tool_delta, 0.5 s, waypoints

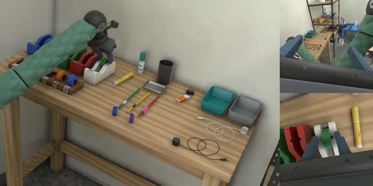R -48 704 1392, 23 89 40, 86 0 -51, 41. L -530 303 1034, 98 14 -15, -19 33 -92, 110. Camera 777, 7 52 85, 99 -13 0

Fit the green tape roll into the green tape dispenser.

R502499495500500500460 L500500500500500500500
